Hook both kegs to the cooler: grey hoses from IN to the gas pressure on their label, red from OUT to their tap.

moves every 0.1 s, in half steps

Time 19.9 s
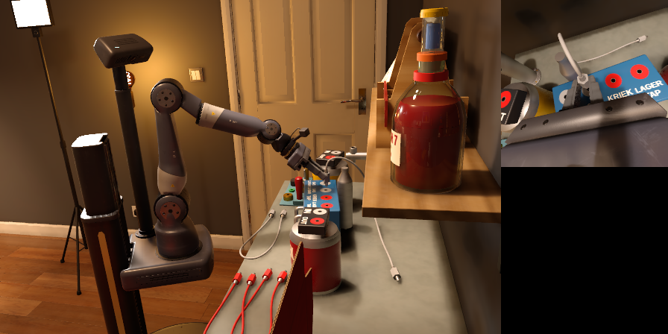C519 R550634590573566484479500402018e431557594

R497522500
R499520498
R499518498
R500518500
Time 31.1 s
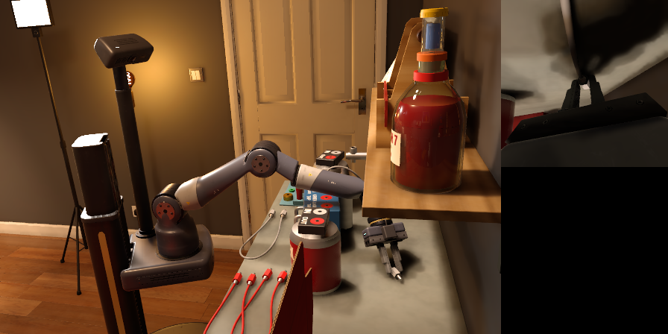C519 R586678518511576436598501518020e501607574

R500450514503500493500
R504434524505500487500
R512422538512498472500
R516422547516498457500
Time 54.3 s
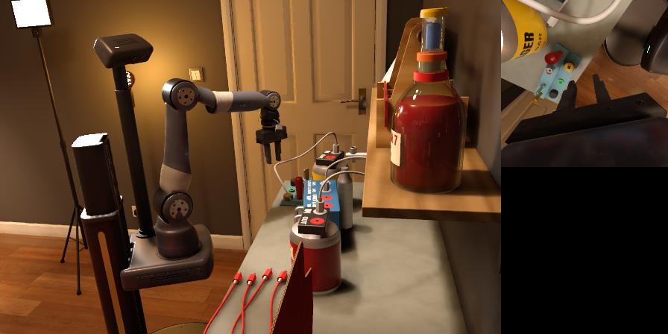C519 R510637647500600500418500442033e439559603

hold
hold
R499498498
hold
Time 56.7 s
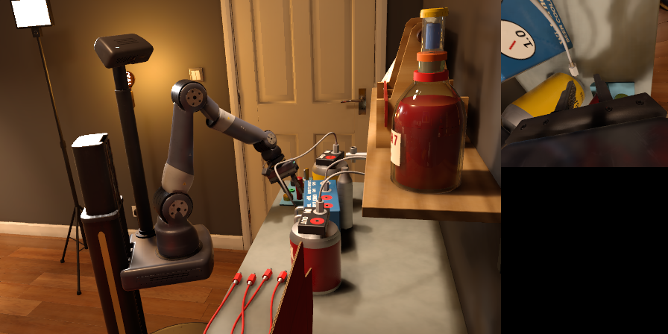C519 R530666631544589488414545524037e445560606

R540506484
R528504490
hold
hold
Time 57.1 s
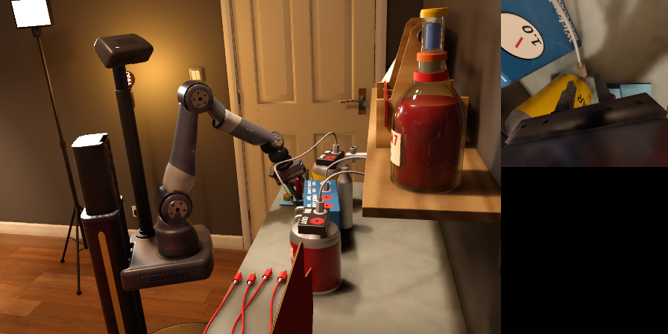C519 R535667630544589488414545525037e450562607

R499498498
hold
hold
hold
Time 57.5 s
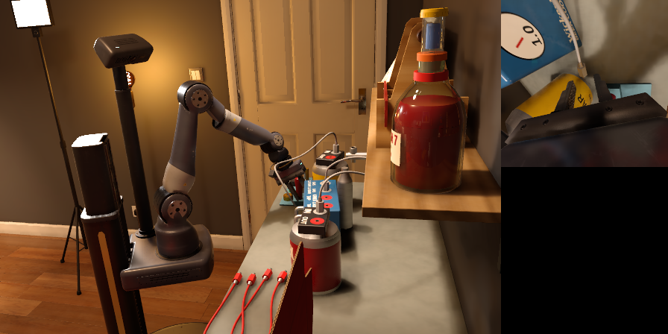C519 R535667630544589488415545525037e450562607

hold
hold
hold
R500500500
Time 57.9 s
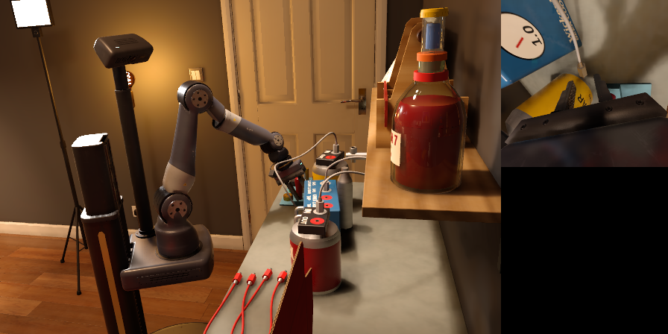C519 R535667630544589488415545525037e450562607

hold
hold
hold
R502506496497500500494
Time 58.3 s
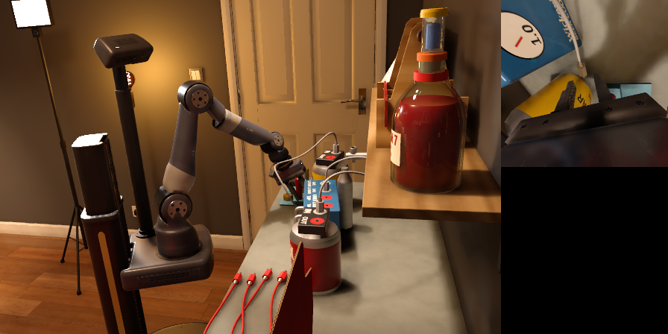C519 R535667630544589488415546525036e450562607

R510516493
R516528489494498499500
R520534486494498499500
R519534489496498498500
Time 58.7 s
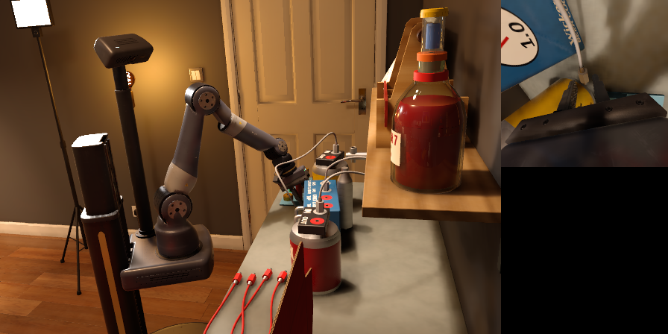C519 R539674628544588485414547522031e455564609

R518532490
R511526492
R508518494
hold
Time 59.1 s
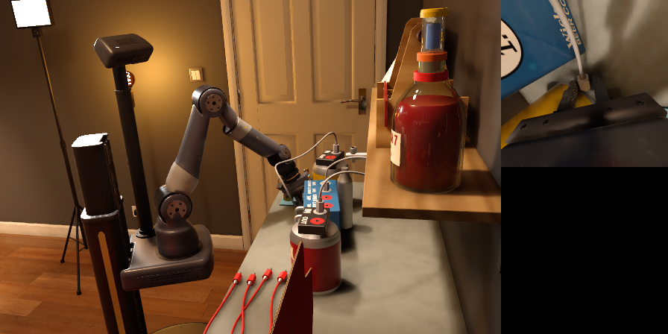C519 R541679626545588485415547522031e460567610

R502502499
hold
hold
R499498498500500500469
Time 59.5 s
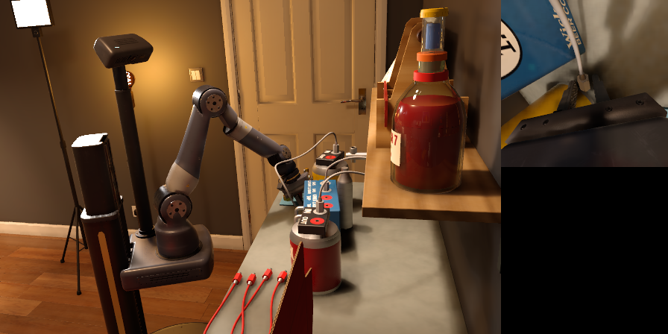C519 R541679626545588485415547522031e461567611

hold
hold
hold
hold
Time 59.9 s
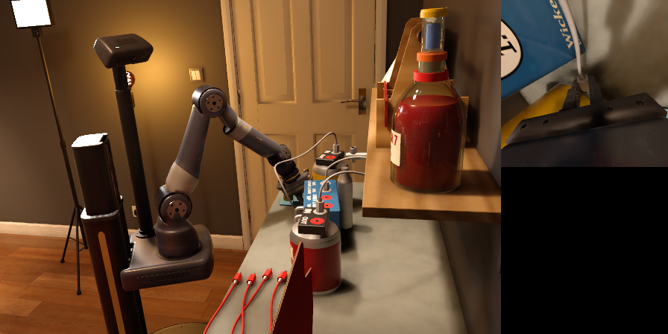C519 R541679626545588485415547522018e461567610

hold
R494488502
R486476505
R473456507500496503500
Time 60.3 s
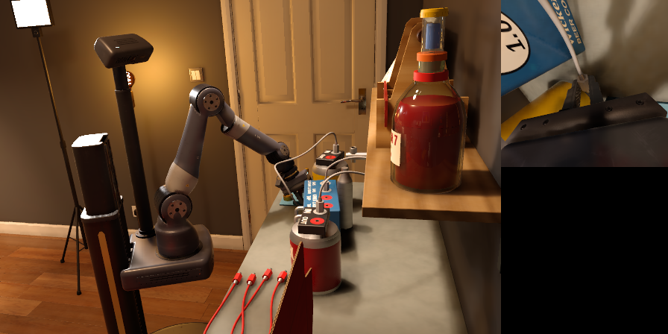C519 R539675627545588485414547521018e458566610

R459440511499492506500
R439438521501478512500
R425444528503464518500
R417450539504454519500
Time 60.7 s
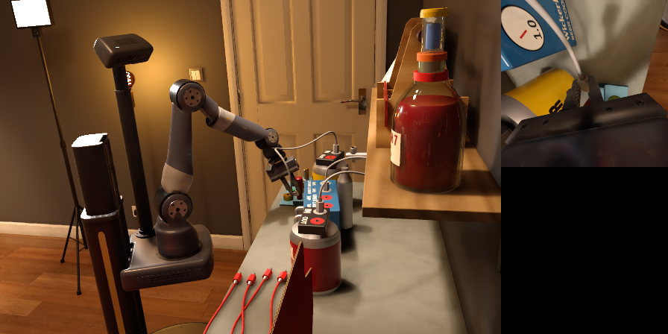C519 R526663633538592494408539504018e444560605

R418450550504450519500
R428448560505452514500
R438440572506454508500
R450434579507458503500
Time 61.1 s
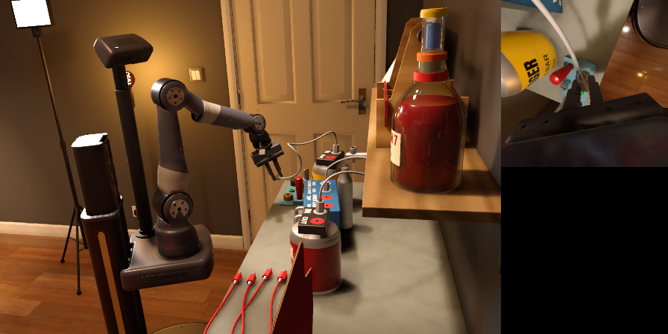C519 R511650647530595509409532472018e431557599

R461428584505462497500
R471424581503468490500
R482420576501472484500
R496416564496472476500
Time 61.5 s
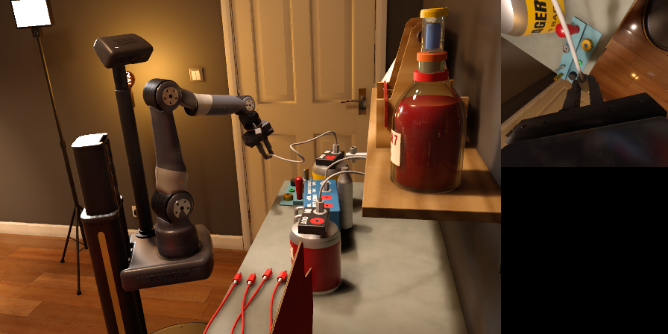C519 R506634664535592518422540452018e426557597

R511416544487472470500
R533432499474476467500
R554454452465480464500
R563476422460486467500
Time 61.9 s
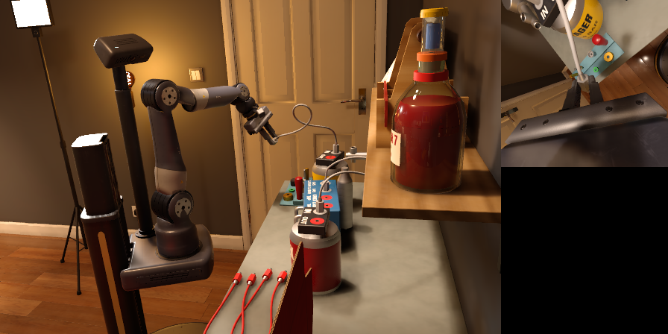C519 R514621661555583508443544431018e425557596

R562490410459490473500
R559502407461494476500
R560508404462496478500
R557512404463498479500
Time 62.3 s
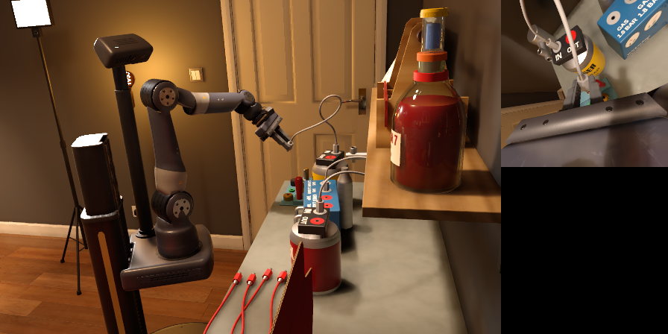C519 R527622641569572489454531417018e424557595

R556512405463498482500
R557512404463498482500
R557512404463500482500
R555514408464500484500
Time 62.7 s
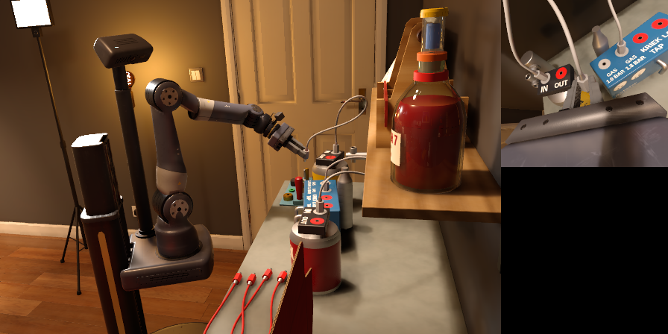C519 R540624621577557472458513410018e427557597

R554516413467500484500
R550520426474500487500
R546524441481500491500
R534526461489502495500
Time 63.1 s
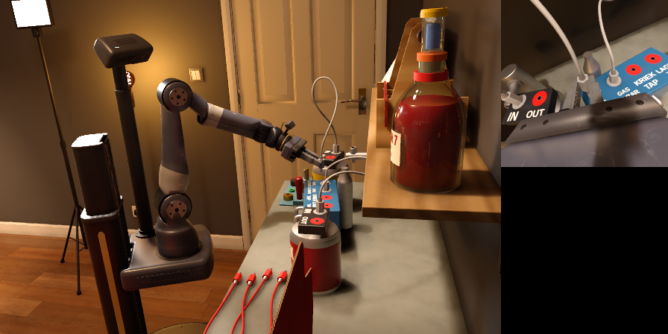C519 R551628607582544463459500409018e435558599

R522520480
R510510493
R502504496
hold
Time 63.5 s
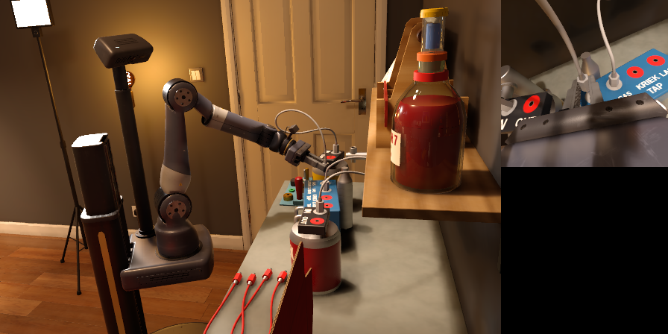C519 R553630605582544462458500409018e439558600

hold
hold
hold
hold
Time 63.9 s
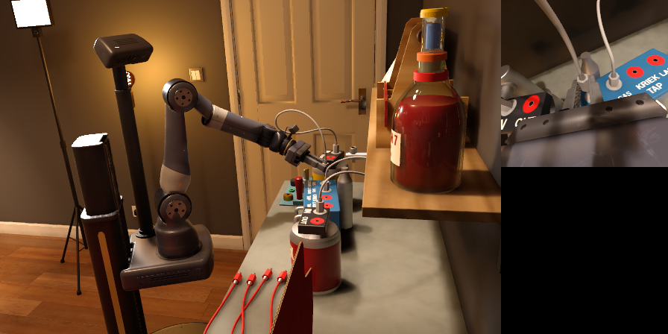C519 R553631605582544462458500409018e439558600

R498512497499500498500
R495524493498500497500
R498526494498500497500
R499522496
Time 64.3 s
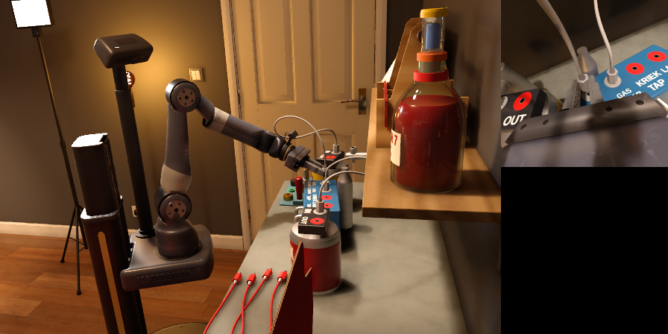C519 R552635604582542462458499409018e441559601

R499518498
R499516498
R499520498
R499524498
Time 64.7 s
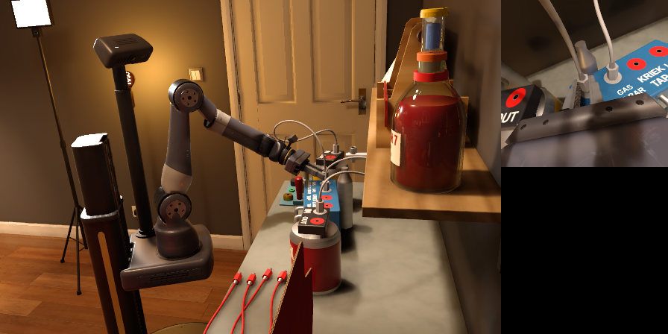C519 R552638604583541462458500409018e444559602

R499520498
hold
hold
R500518497
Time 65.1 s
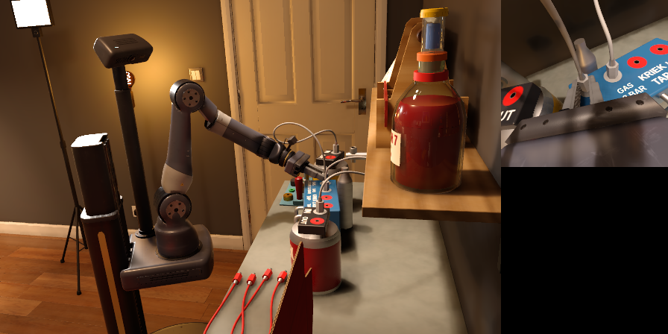C519 R552639604583540462458500409018e445560602

R500526497
R500534497
R502540496
R503544498
